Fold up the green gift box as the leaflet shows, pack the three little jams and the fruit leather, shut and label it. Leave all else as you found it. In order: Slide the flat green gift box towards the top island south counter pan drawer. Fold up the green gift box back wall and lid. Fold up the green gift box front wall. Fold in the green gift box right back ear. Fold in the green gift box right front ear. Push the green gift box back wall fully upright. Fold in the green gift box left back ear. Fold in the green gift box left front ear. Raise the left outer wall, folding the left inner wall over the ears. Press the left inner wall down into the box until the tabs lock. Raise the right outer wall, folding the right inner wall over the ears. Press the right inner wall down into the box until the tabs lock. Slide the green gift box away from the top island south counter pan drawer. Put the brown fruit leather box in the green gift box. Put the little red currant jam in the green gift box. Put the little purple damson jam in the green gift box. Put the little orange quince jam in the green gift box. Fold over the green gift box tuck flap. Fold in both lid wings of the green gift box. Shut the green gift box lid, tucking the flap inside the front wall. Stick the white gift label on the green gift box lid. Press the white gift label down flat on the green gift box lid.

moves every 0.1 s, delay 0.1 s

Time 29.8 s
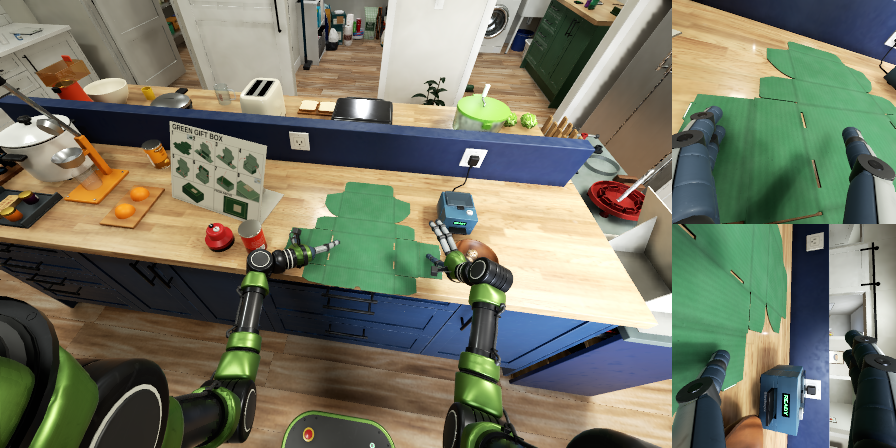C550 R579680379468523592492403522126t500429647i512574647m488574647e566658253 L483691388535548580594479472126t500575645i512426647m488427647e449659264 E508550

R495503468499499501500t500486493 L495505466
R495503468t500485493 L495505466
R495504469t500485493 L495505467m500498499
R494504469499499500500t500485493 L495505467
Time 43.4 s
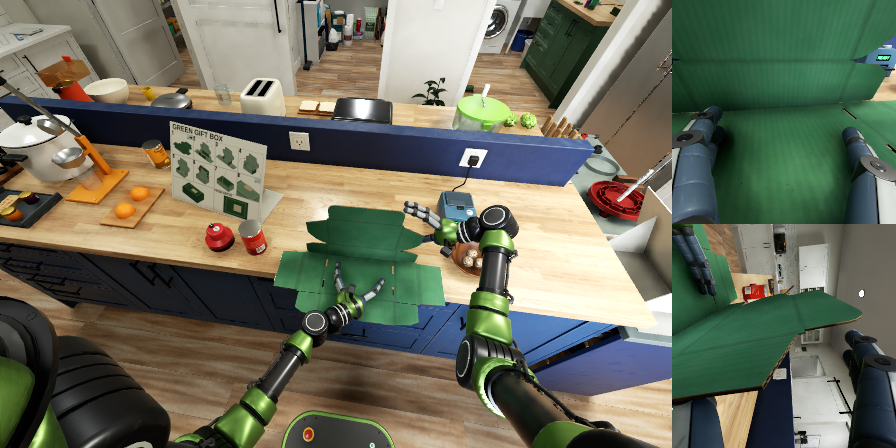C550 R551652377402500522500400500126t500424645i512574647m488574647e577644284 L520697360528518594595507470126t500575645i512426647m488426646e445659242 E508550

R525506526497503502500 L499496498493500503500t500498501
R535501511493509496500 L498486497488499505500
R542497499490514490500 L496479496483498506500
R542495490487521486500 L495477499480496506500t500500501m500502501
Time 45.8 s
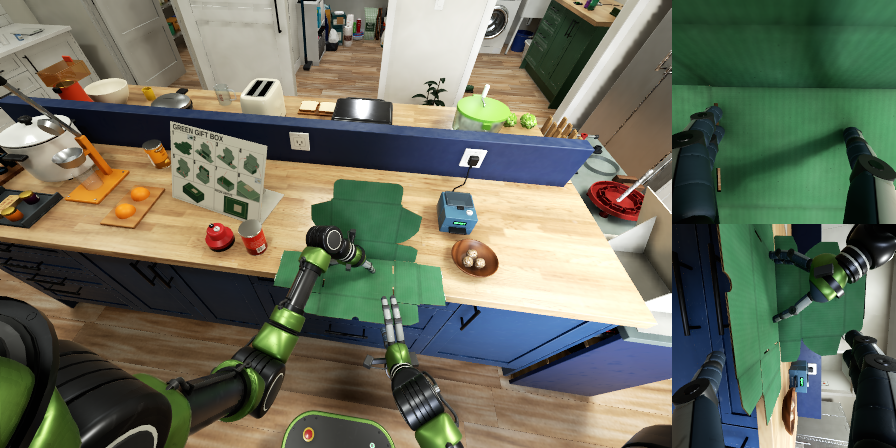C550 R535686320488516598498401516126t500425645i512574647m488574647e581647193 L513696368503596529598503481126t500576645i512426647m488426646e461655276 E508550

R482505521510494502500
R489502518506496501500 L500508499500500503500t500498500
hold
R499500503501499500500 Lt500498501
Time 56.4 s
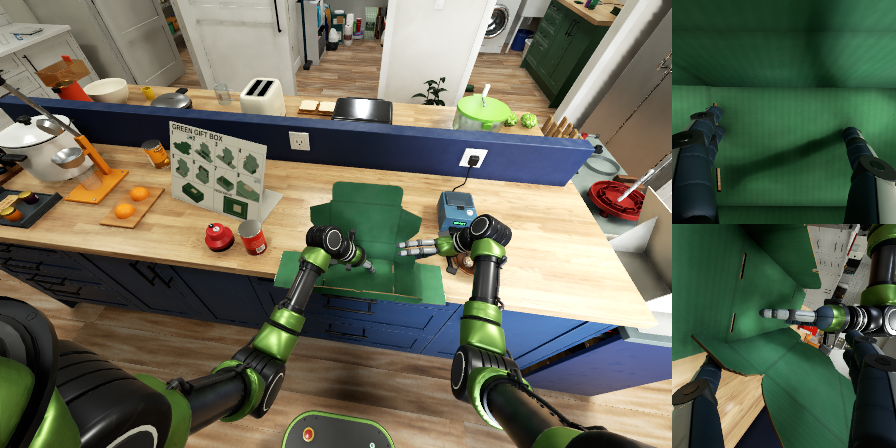C550 R554676365409541504460415465126t500424645i512574647m488574647e572649275 L513696367503596529598503481126t500575645i512426647m488426646e461655276 E508550

R469497491499505502500t500502501
R468500497499505503500
R468502504499505503500
R470504511499505503500t500503502
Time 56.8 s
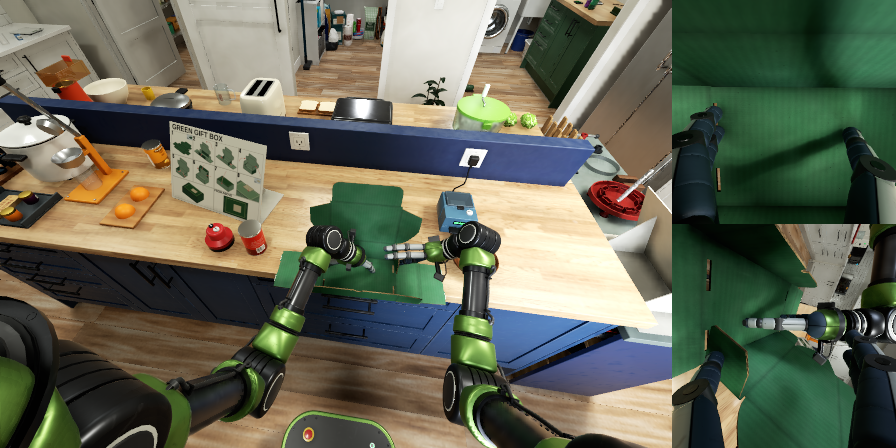C550 R544674361409541509459414469126t500424645i512574647m488574647e567653269 L513696367503596529598503481126t500575645i512426647m488426646e461655276 E508550

R473505517499505503500 Lt500494503
R478507523500505503500 Lm500505503
R484507522500505502500
R491505515t500501500
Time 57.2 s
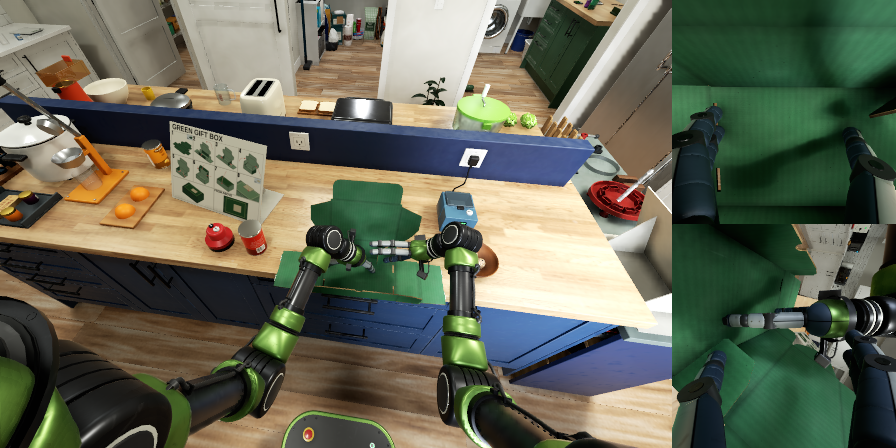C550 R535676366409538514460413472126t500426646i512574647m488574647e565653270 L513696368503596529598503481126t500575646i512426647m488426647e461655276 E508550

Lm500505502
Rt500500499
Rt500499499 Lm500505501
hold
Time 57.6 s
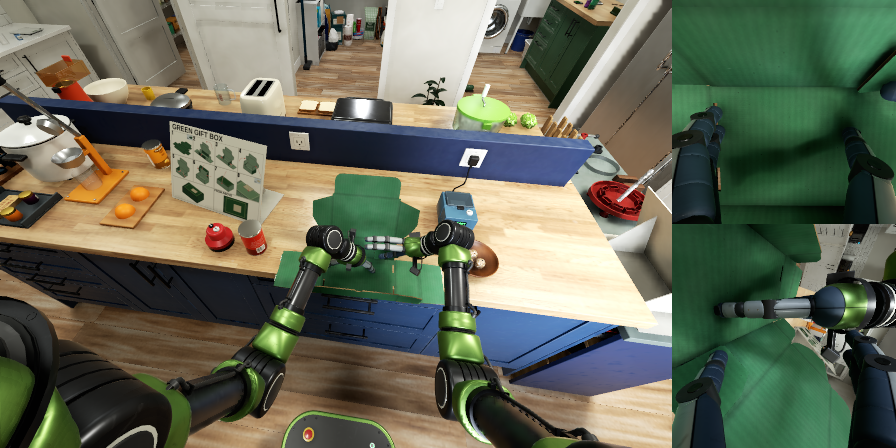C550 R533677370409537516460412474126t500427646i512574647m488574647e564652272 L513696368503596529598503481126t500575646i512426647m488426647e461655276 E508550

Rt500498499
hold
R501499499t500498499
R506497490500498500500t500498499 Lt500494502
R513493479500496499500t500498499
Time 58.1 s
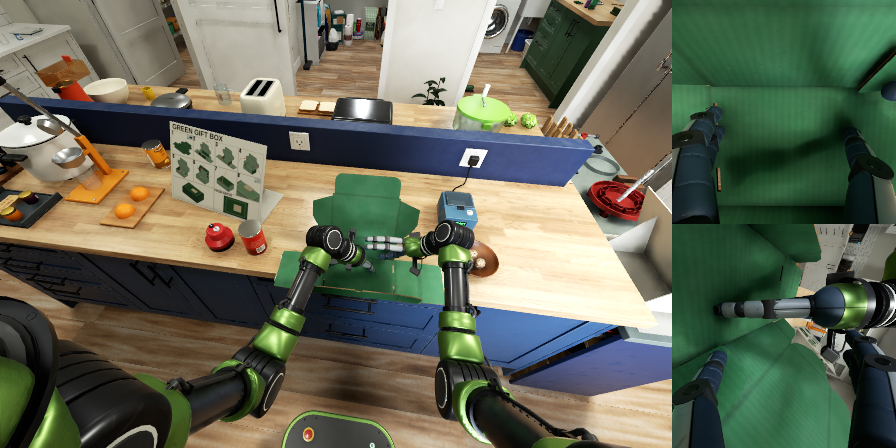C550 R533677370409537517460412474126t500426646i512574647m488574647e564652271 L513696368503596529598503481126t500575646i512426647m488426647e461655276 E508550

R522492474501494498500
R529492477501493497500t500498500
R535495485501493497500t500499500
R538498492500493497500t500501501
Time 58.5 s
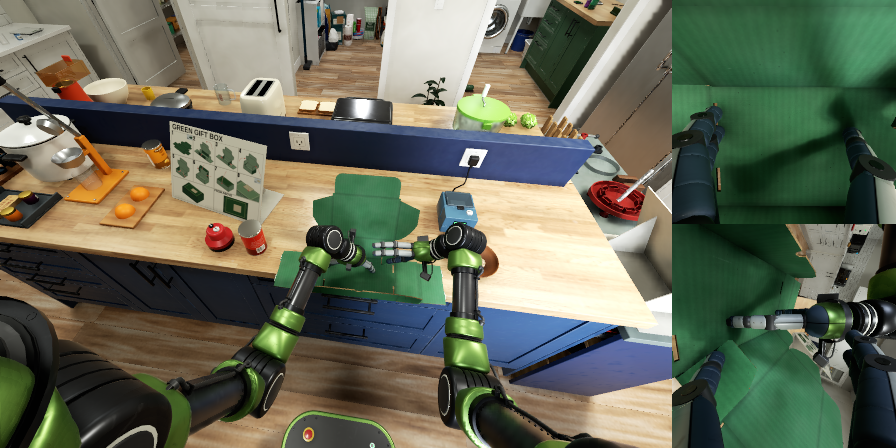C550 R539675363409539512459413471126t500424645i512574647m488574647e566653268 L513696368503596529598503481126t500575645i512426647m488426647e461655276 E508550

R539499485499496498500
R540498471499501498500
R537496456498504498500
R533495447498506498500
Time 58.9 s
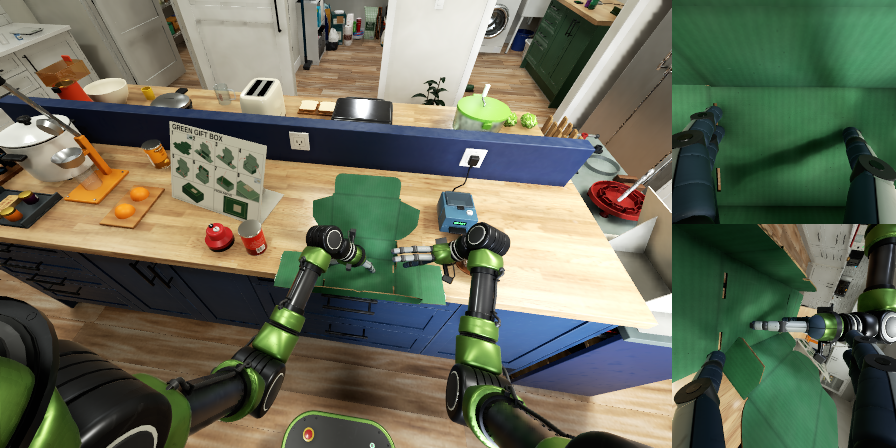C550 R552674358409541507458414469126t500425646i512574647m488574647e570653267 L513696367503596529598503481126t500575645i512426647m488426646e461655275 E508550

R525494443497506499500
R516494441497506499500
R499500442497505499500
R483507447497505499500
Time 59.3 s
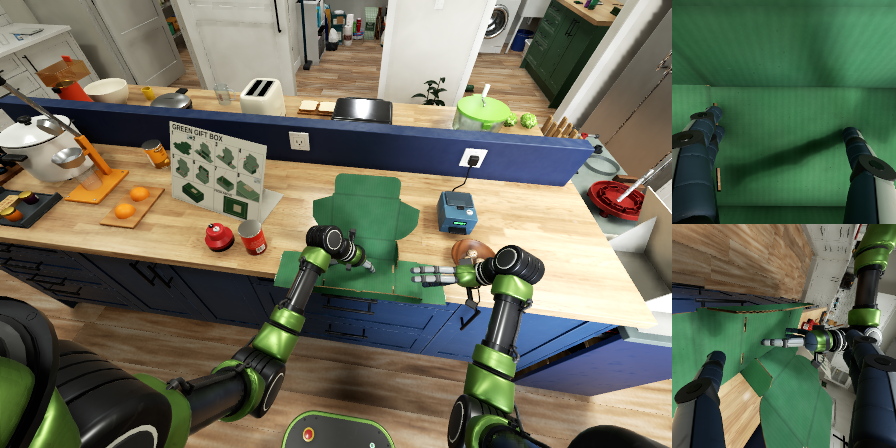C550 R562673340411543513455415475126t500425646i512574647m488574647e568657253 L513696368503596529598503481126t500575645i512426647m488426646e461655276 E508550

R473513464
R471513484 Lt500494503
R475512503
R480508515
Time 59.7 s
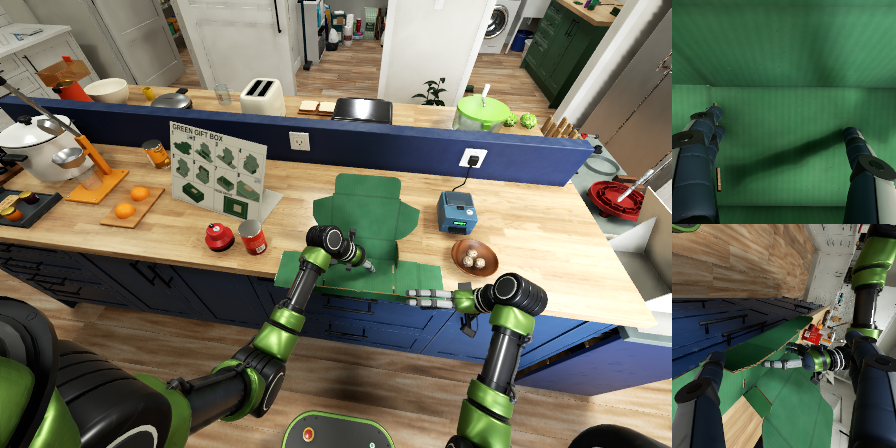C550 R556676326412545516453415479126t500425646i512574647m488574647e561660239 L513696368503596529598503481126t500575645i512426647m488426647e461655276 E508550

R489503522500499501500
R496497526501498502500 Lm500504502
R498494527501497502500
R496493528501497502500
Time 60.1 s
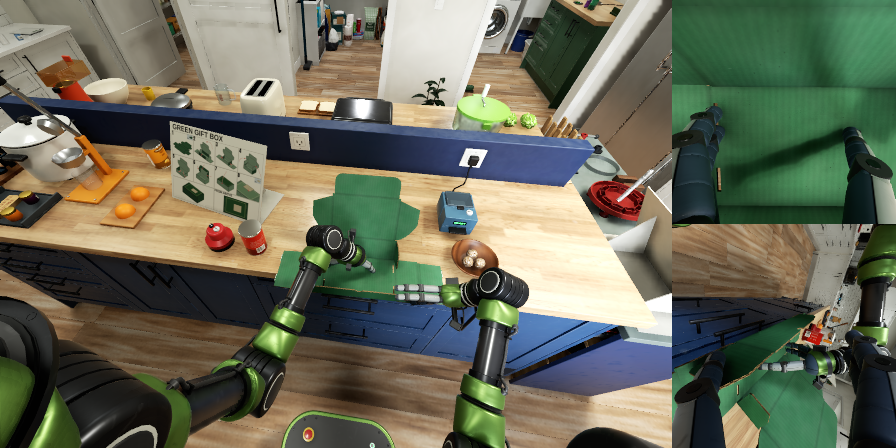C550 R551677332411544515454414478126t500425646i512574647m488574647e562659243 L513696368503596529598503481126t500575646i512426647m488426647e461655276 E508550

R491494526501497502500
R485496524501497502500
R480498518501497502500 Lt500494502
R476498514501497502500
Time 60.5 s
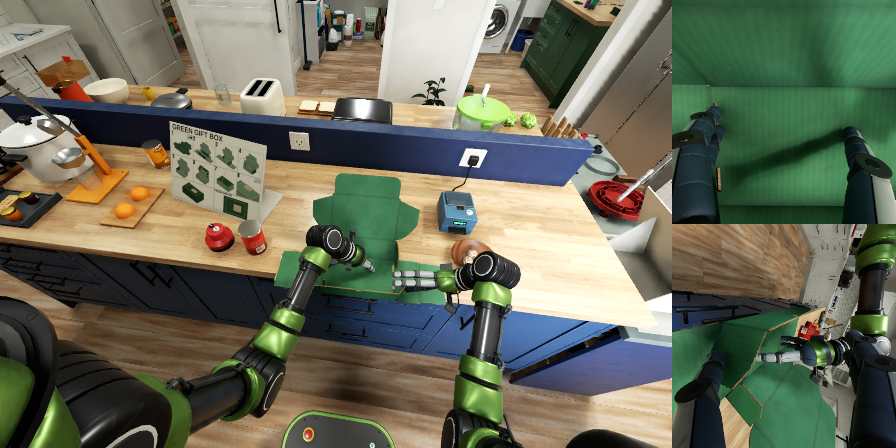C550 R549676341410542512457413476126t500425646i512574647m488574647e564658251 L513696368503596529598503481126t500575646i512426647m488426647e461655276 E508550

R473500508501497502500
R472501504501497502500
R472503497501497502500t500501500 Lt500494502
R473504491500496502500
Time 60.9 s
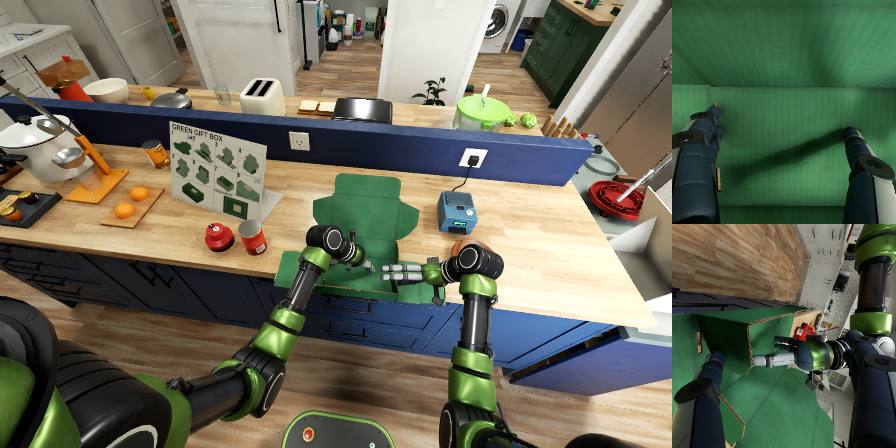C550 R540675345409540509459412474126t500424645i512574647m488574647e564658254 L513696368503596529598503481126t500575646i512426647m488426647e461655276 E508550

R476505484500496502500 Lm500504501
R480505480500496502500t500501500
R487504483
R493502490
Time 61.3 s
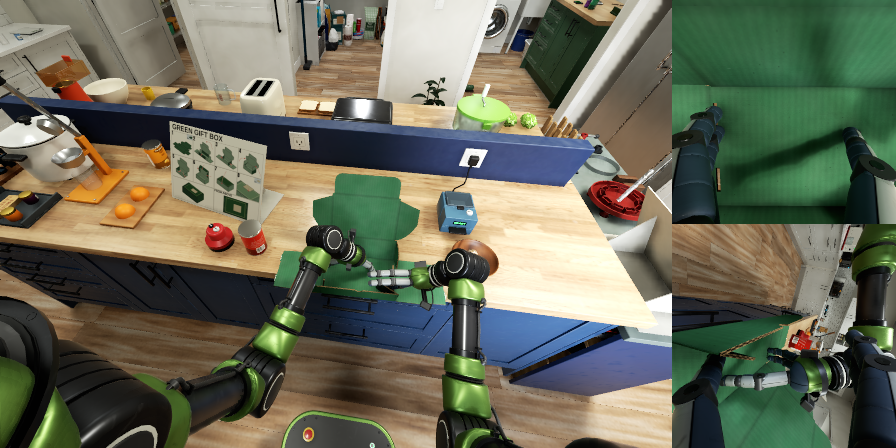C550 R532677340408538505462412472126t500425645i512574647m488574647e562658250 L513696368503596529598503481126t500575645i512426647m488426646e461655276 E508550

hold
R499500499500500501500
Lm500505502
hold
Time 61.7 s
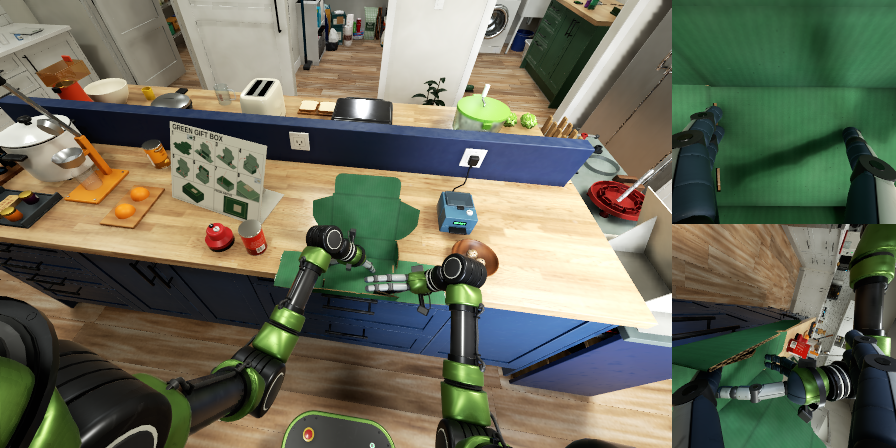C550 R530677338407537504463411472126t500425645i512574647m488574647e561659247 L513696368503596529598503481126t500575645i512426647m488426646e461655276 E508550

hold
R508497510500501499500t500509500i500493500m500493500
R516495518500503498500t500513500i500488500m500488500
R526494521500504497500t500512500i500489500m500489500
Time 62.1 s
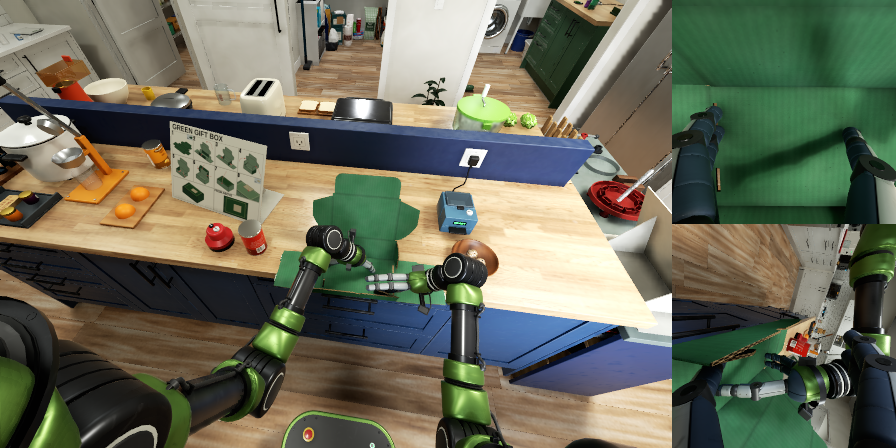C550 R532677340407537505463411472122t500430646i512569647m488569647e561659248 L513696368503596529598503481126t500575645i512426647m488426646e461655276 E508550

R531495515499505497500t500512500i500490499m500490499
R534496505499505497500t500512500i500489499m500489499
R535497495500505497500t500512500i500489500m500489500 Lt500494503
R533494483505503494500t500512500i500488500m500488500
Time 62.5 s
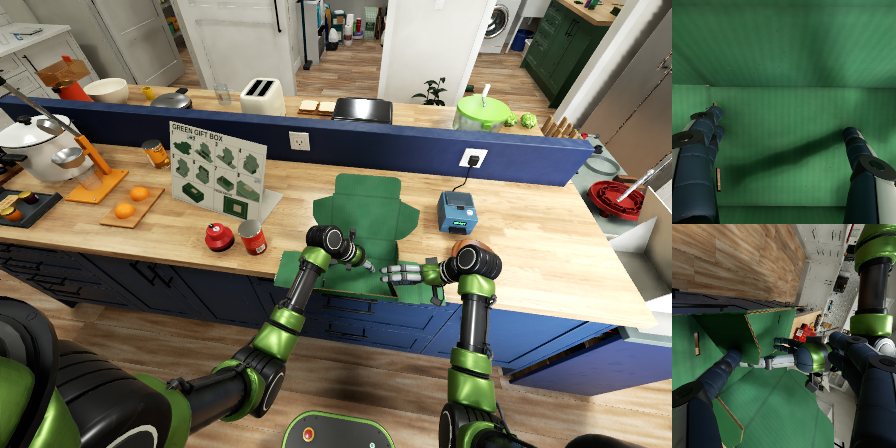C550 R542675344409540510459413475092t500445645i512555646m488555646e564658253 L513696368503596529598503481126t500575645i512426647m488426646e461655276 E508550

R530490474511501490500t500512500i500487500m500487500 L499507498
R523485469516500485500t500510500i500488500m500488500 L499503498500499503500
R517482470519499482500t500507500i500495500m500495500 L497499497501499503500
R507483481521498480500t500503500i500498500m500498500 L492497497505499502500
